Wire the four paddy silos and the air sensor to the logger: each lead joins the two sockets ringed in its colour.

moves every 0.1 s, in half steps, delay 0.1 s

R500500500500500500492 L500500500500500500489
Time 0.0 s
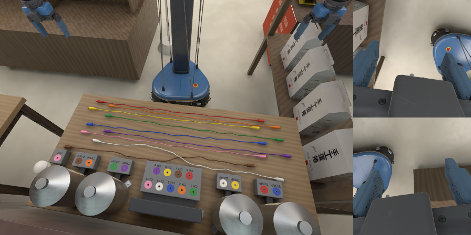C560 R364621431500600500400500506094e419583484 L646621416500600500400500506094e596583475

R508498493502494503500 L492496491502508496500
R521494480507484508485 L483490475506518491477
R528492473512476512500 L478488467511526487500
R529492471513472513480 L475490466512530486477
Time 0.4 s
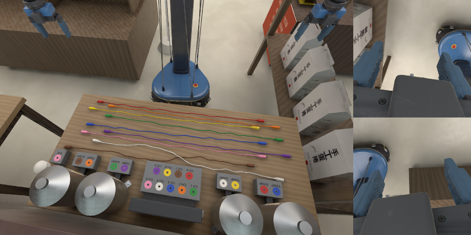C560 R367620428496600503400496497084e420583483 L644620413505600503401504515076e595582473

R530492472513472513500 L475490466512530486500
R531492474513472513492 L475490466512530486489
R531492474513472513500 L476488468512530486500
R529492475514472512493 L474488469512530486488
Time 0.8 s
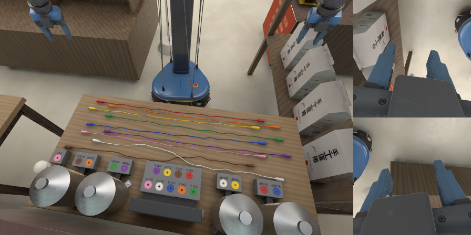C560 R374618421482598512405486472064e427583478 L637617404519598511410513541049e589580466

R529492475516472511500 L474490469512532486500
R530492472516472511492 L476490468512532486489
R530492472516472511500 L476490468511530487500
R530492472515472510496 L476488468511530487494
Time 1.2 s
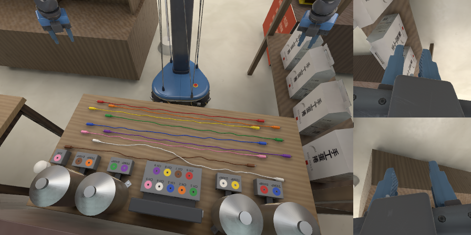C560 R381617415470594519415483450049e432582473 L632615397533593513424518563026e584579462

R531492474515474510500 L475490471512530486500
R529492475516474511500 L475490471512530486500
R529492475514472512500 L477488470512530486500
R529492475513472511500 L477488470512530486500
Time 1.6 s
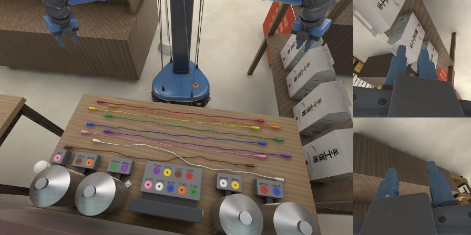C560 R387615409458588522429484432045e438581469 L626613390546588513443518580020e579577458

R529494475513472511500 L475490471512530486500
R529494475514472512500 L475490471512532486500
R530492477514472512500 L477490470511532487500
R528492476514472512500 L477490470511530487500
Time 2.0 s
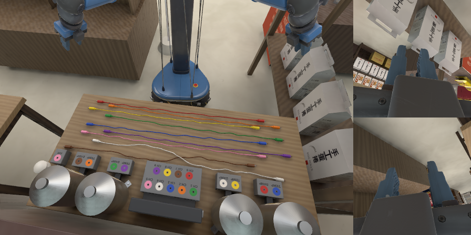C560 R393614404447582522445486418045e442581468 L622611384557582509463515592020e575577456

R528492476514472512500 L478490471512530486500
R528492476513472511500 L478490471512530486500
R529492478513472511500 L477488470512530486500
R529494478514472512500 L478488471512530486500
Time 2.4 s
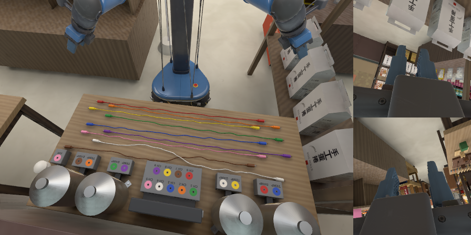C560 R399612398436575518465492407045e447580466 L617609377567574502487509599020e570576455

R528494476513472513500 L478490471511530487500
R528492476512474512500 L478490471511530487500
R522494482509482506500 L485490479508520490500
R510496494504492502500 L492496491502508496500
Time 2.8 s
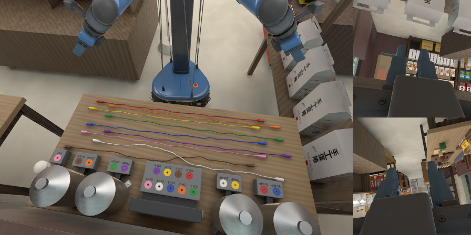C560 R406611393427567511485499401045e452581466 L612606371574567493509500600020e566576455

hold
R498500501
hold
hold
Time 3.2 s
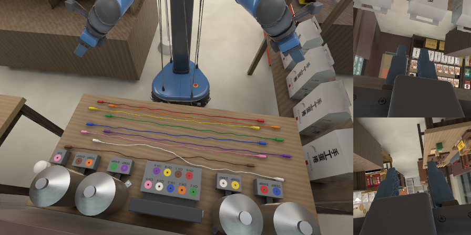C560 R406610393426567510487500401045e453581466 L611606370574567492511500599020e565576455

hold
L501498502
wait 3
B501500500
B503501499
B506502499
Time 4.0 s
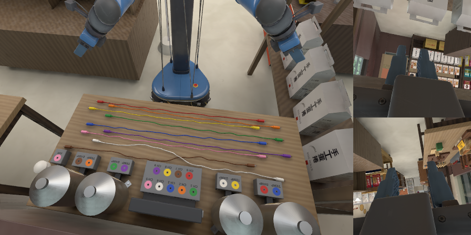C560 R406610393426567510486500401045e453581466 L611606370574567492511500599020e565576455

B509503499
B512503498
B514504497
B517505497
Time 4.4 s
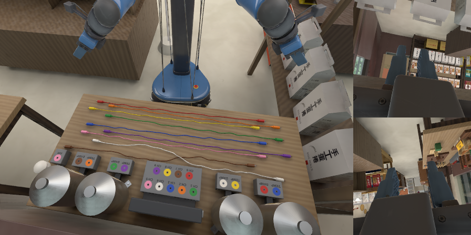C560 R406610389426567510486500401045e454581463 L611606365574567491512500599020e566576451

L500500500 B519505496
B522506496
B524506496
B526507495
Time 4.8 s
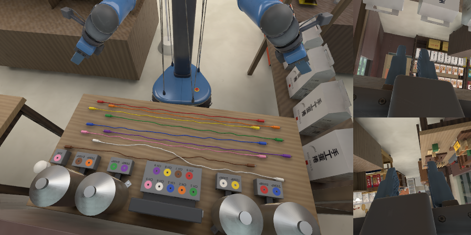C560 R407610381426567511485500401045e455581455 L611606355574567490513500599020e567576441

B527507495
B528508495
B529508494
B531509494
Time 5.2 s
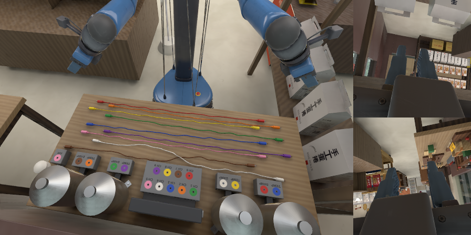C560 R407610370427567512483500401045e456581443 L611606341574567489514500599020e568576428

B532509494
B532509494
B532509494
B532509494
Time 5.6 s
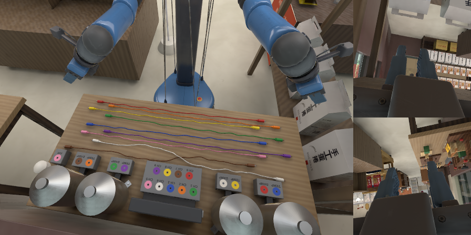C560 R407610358427567514481500402045e457581430 L611606325573567488516500599020e569576413

B532509494
B531508494
B530508495
B529508495
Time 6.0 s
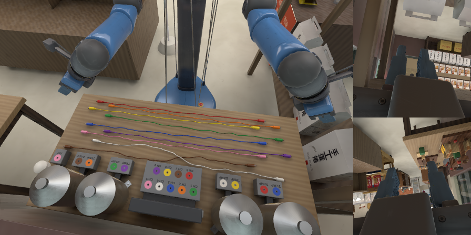C560 R407610345427567515480500402045e458581417 L610606308573567487518500598020e569576398

B528508495
B526507495
B524507495
B522506496
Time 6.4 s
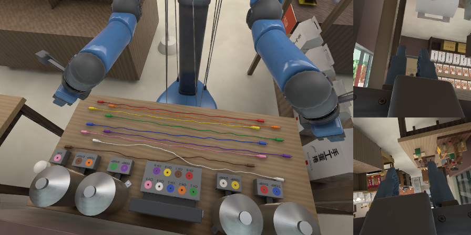C560 R406611334427567516478500402045e459581405 L609606294573567486519500598020e570576384

B520505496
B517505497
B515505497
B513504498
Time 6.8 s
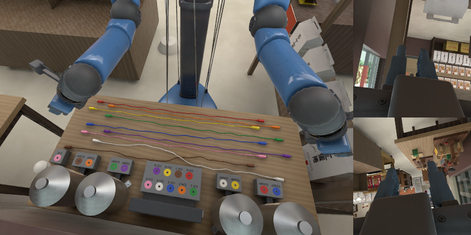C560 R406611327428567517477500403045e460581396 L608606285573567485521500598020e570576374

B510502498
B507502499
hold
B501500500
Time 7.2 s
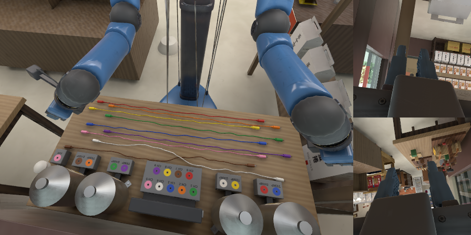C560 R406611323428567518476500403045e460581392 L608606280573567484521500598020e570576369

hold
hold
hold
hold
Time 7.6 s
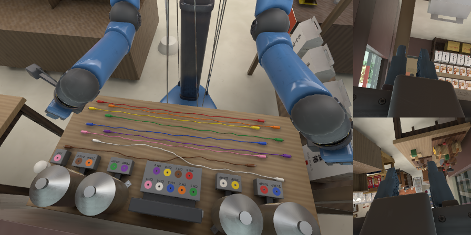C560 R406610324428567517476500403045e460581392 L607606281573567484521500598020e570576369

hold
R500504500 L500504500
R501510502e500512500 L501510502e500512500
R499520503e500524500 L499520503e500524500
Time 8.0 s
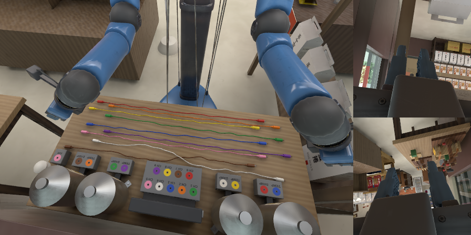C560 R406611323428567517477500403045e460581392 L607607280573567484521500598020e570576369

R500530500e500534500 L500530500e500534500
R500540500e500540500 L499540498e500540500
R500550500e500542500 L500550500e500542500
R500550500e500540500 L500550500e501542502
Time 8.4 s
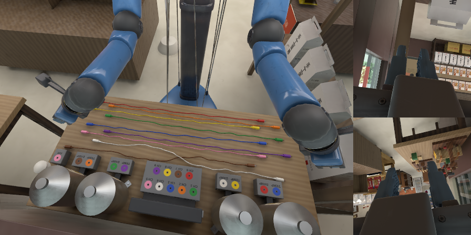C560 R406621324428567517477500403045e460590392 L607616280573567484521500598020e570586369

R500542500e500540500 L500542500e500540500
R500538500e500540500 L501538502e500540500
R501538502e500540500 L501538502e500540500
R501540502e500540500 L500540500e500540500
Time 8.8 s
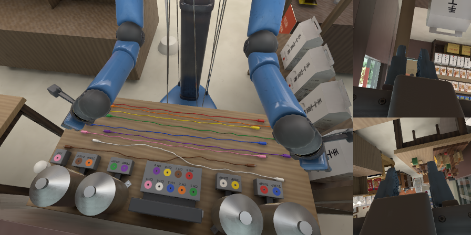C560 R406630323428567517477500403045e460599392 L608626280573567484521500598020e570595369

R500538500e500540500 L500538500e500540500
R500538500e500540500 L500538500e500540500
R500538500e500540500 L500538500e500540500
R498540501e500540500 L500538500e500540500
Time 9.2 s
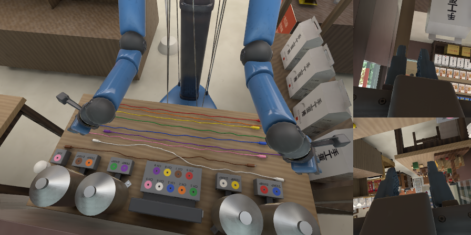C560 R406639323428567517476500403045e460608392 L607635280573567484521500598020e570604369

R498540501e500540500 L500540500e500540500
R501540502e500540500 L501540502e500540500
R501536502e500540500 L501536502e500540500
R500538500e500540500 L500538500e500540500
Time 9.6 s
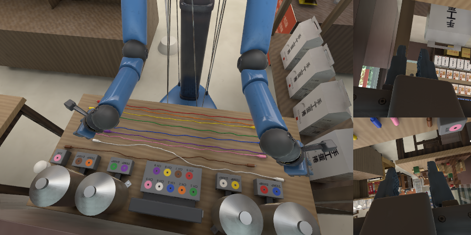C560 R406647324428567517476500403045e460615392 L608643280573567484521500598020e570610369

R500540500e500540500 L498540501e500540500
R500538500e500540500 L498538501e500540500
R500538500e500540500 L500538500e500540500
R500540500e500540500 L500540500e500540500
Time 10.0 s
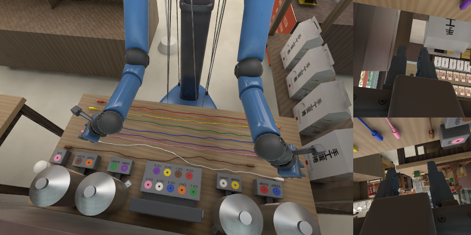C560 R406656323428567517477500403045e460624392 L607652280573567484521500598020e570619369

R500536500e500540500 L500536500e500540500
R500526500e500540500 L500526500e500540500
R501516502e500528500 L501516502e500528500
L501506502
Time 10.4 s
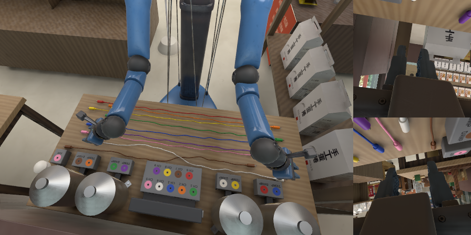C560 R406663323428567517476500403045e460633392 L607659280573567484521500598020e570628369

hold
hold
hold
hold
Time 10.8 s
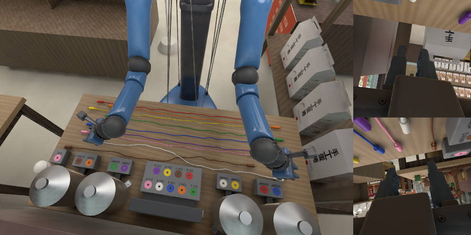C560 R406663324428567517476500403045e460634392 L608659280573567484521500598020e570629369

L476516503500502500492
L451532504
L434542507500504500500
L430550507500506500500
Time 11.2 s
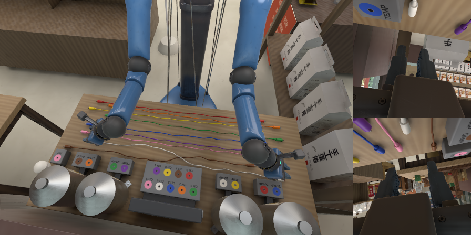C560 R406664323428567517476500403045e460634392 L598665281573567483523500597020e566630370

L449566505
L476572503
L494562501501502502500
L498544501501502502508
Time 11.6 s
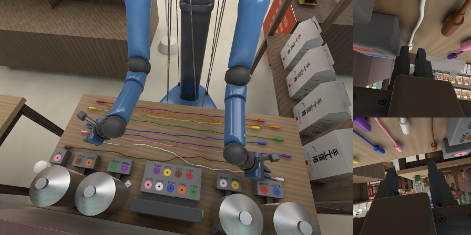C560 R406664324428567517476500403045e460634392 L591678282572566482524500597012e564630371

L500522504
L501506509
L503502524
L506502536
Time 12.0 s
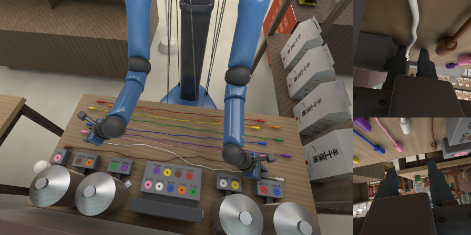C560 R406664324428567517476500403045e460634392 L592682284572567481525500597020e564632373

L507502543
L509496541
L512472523
L519446496500504500500
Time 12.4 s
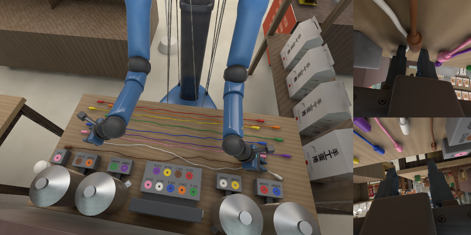C560 R406664324428567517476500403045e460634392 L593681291572567481526500597020e565637380

L538448470500516500500
L557464459500528500500
L557474459500528500500
L544482469499522498500
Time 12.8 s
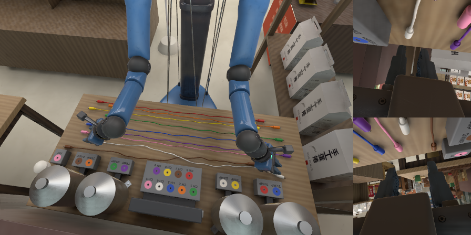C560 R406664323428567517477500403045e460634392 L602671285568567471539500592020e569638381

L524490481499512498500
hold
hold
hold
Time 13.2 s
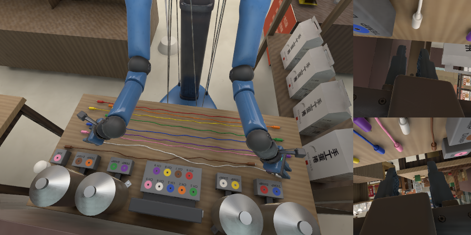C560 R406664324428567517476500403045e460634392 L607670281566567466546500589020e572638381

hold
hold
R499518503500500500475 L502506503
R497538507 L503514505500502500500
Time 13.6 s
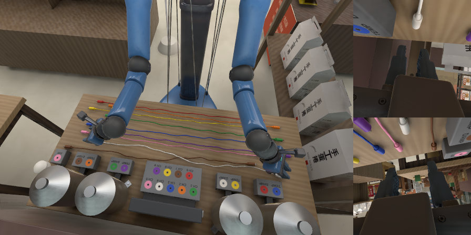C560 R406665324428567517477500403045e460634392 L607670281566567466546500589020e572638381

R496546509500498500500 L503518505
R497540507 L501518506
R499524503 L502510503
R501508502
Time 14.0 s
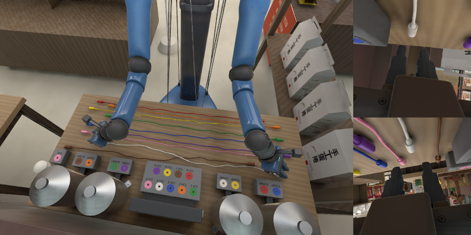C560 R405673325427567517477500403024e460635394 L607674283566567465547500588020e572639382

hold
hold
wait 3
R500520496 L498520497501492502500
R499540494 L493540492501488502500
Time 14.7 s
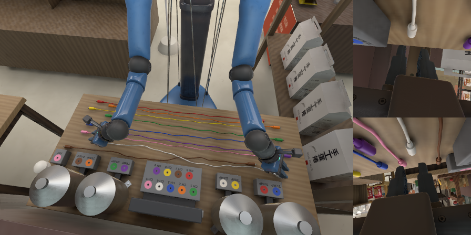C560 R405674325428567517477500403020e460636394 L607674282566567465547500588020e572639383

R499540494 L494540494500492500500
R500528496 L498530497
R500514500 L500514500
hold
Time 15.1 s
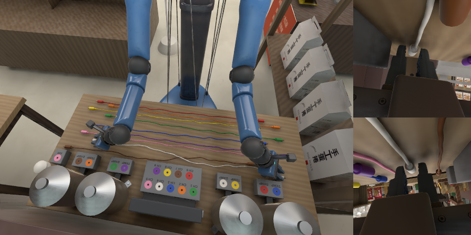C560 R405682324427567517477500403020e460634393 L606682281568567470541500591020e571637379

hold
R500500500500500500480 L500500500500500500480
hold
hold
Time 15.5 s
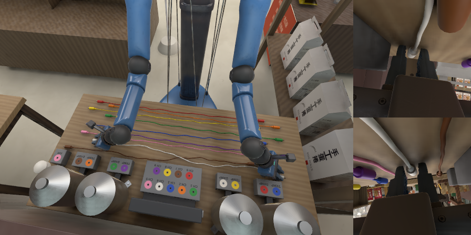C560 R405682324427567517477500403020e460635393 L606682281568567470541500591020e571637379

hold
hold
hold
hold
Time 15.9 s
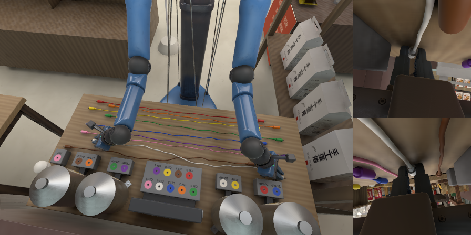C560 R405682324427567517477500403012e460634393 L606682281568567470541500591012e571637379

hold
R509476495498502497500 L499472503499496505500
R516450488494504494500 L499446503497492511500
R521436485487510487500 L501440502495488519500
R524434485483514480500 L501442502493482527500
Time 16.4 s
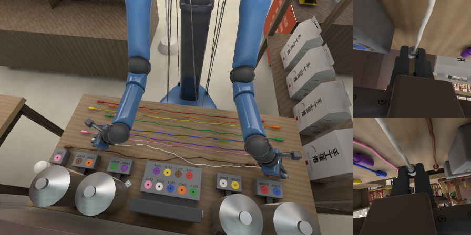C560 R407675322430570516475497403012e460634392 L606675281565571471537504593012e572637379

R528436481479516477500 L494444501493480530500
R533444478479516477500 L486448499493480530500
R540456473479516477500 L476456498492480529500
R546464468479516477500 L467462496492480529500
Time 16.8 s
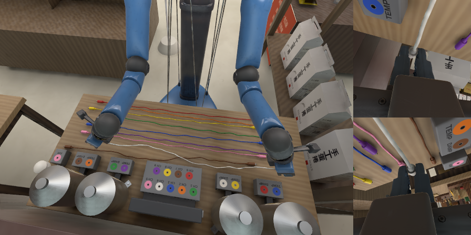C560 R416661317447584510461487409012e459630387 L603662281549583475519518597012e574633373

R549472465479516477500 L460472496493480530500
R551480464479514477500 L456478494491480531500
R552486466479514477500 L455482495491480531500
R554488465478516476500 L452486494493480530500
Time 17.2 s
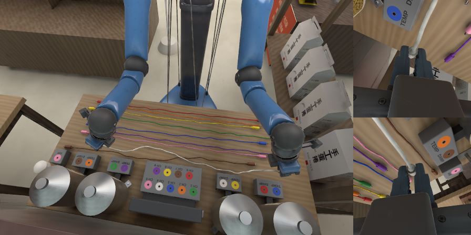C560 R425657310461592503450481416012e459627384 L595657280535591476501526597012e574631370

R554492465478516476500 L452490494493480530500
R554494465479516477500 L452492494493482530500
R554492465478514478500 L454492493493482530500
R554492465478514478500 L455492495493480530500
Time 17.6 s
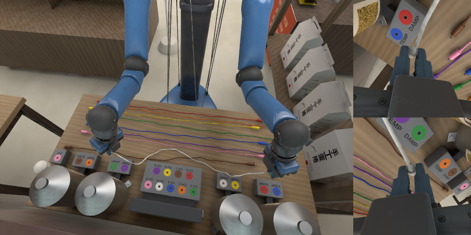C560 R437655302477597491436478426012e460625382 L584655279517595474480529594012e574629368

R552494466479516477500 L453494496491480531500
R551494464478516476500 L453494496490480530500
R552494466478514476500 L453494496492480529500
R553494468479514477500 L452494494493480530500
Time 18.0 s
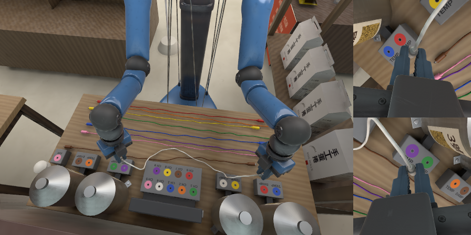C560 R449653294492597477424479438012e461625381 L574653278500595469459528587012e574630369

R554494465478516478500 L455496495491482531500
R554494465478516478500 L455496495491482531500
R553496468479514477500 L455494495493480530500
R553496468478514476500 L453496496493480530500
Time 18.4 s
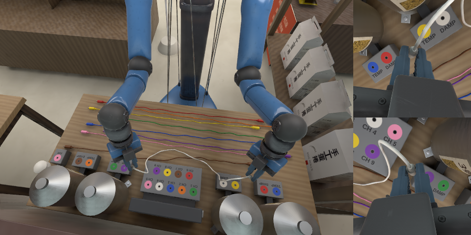C560 R463652285506591460413485453012e464627383 L562652276481590461439520576012e574632372

R552496466478516476500 L453498496490480530500
R552498466478516478500 L453500496490480530500
R553502468478516478500 L454506497493482530500
R553510468479514477500 L456514496493482530500
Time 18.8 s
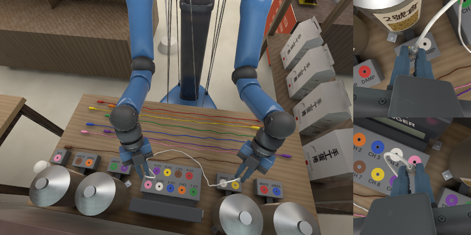C560 R474652277515581444406494466012e467630386 L552653275468581452424509565012e573636377

R546530472483510484500 L464538498492484526500
R534550479489508490500 L474556499494488518500
R517546490494504494500 L486554499496494509500
R505534497 L495540499
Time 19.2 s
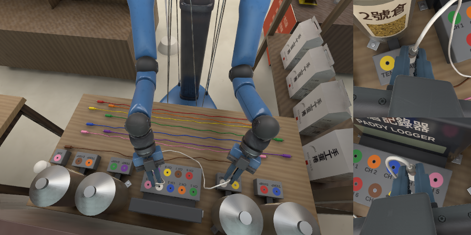C560 R482661273519574436404500472012e469632389 L546663275461574445418500557012e572640384

R500518500 L500522500
R499506503
hold
hold
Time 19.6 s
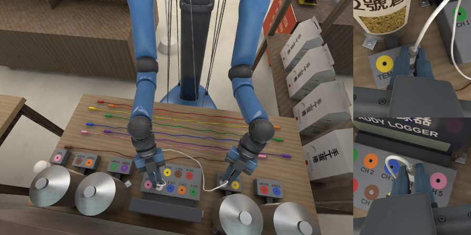C560 R482663273519574436404500472012e469632389 L545666275461574445418500558012e572641385

R500498500
hold
hold
R500498500 L498498501
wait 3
